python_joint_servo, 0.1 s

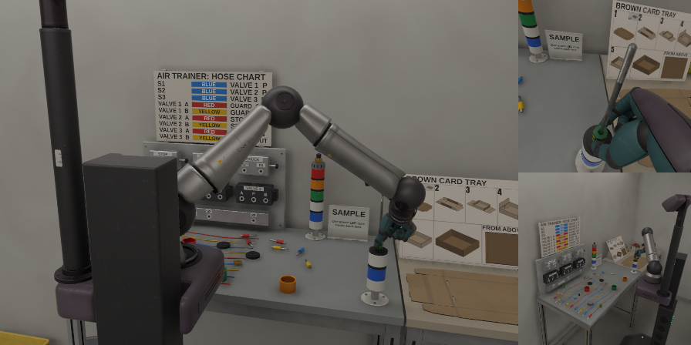R joints 54 51 -30 79 75 68 -77, 374 -476 177, 19 38 -90, 89 -45 0, 10, tips 15 27 124, 16 59 126, 6 44 69, -10 41 61, -21 40 55. Torso joints 761. Base. Camera -801 -381 641, 95 20 -24, 21 -98 1
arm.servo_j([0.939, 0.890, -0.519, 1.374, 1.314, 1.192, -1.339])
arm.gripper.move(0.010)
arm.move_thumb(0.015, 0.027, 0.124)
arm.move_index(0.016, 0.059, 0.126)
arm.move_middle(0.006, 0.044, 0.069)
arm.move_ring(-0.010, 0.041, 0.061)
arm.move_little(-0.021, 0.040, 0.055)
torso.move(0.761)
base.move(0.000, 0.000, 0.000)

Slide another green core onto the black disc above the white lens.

arm.servo_j([0.947, 0.902, -0.514, 1.346, 1.296, 1.221, -1.349])
arm.gripper.move(0.008)
arm.move_middle(0.006, 0.044, 0.068)
arm.move_ring(-0.011, 0.041, 0.061)
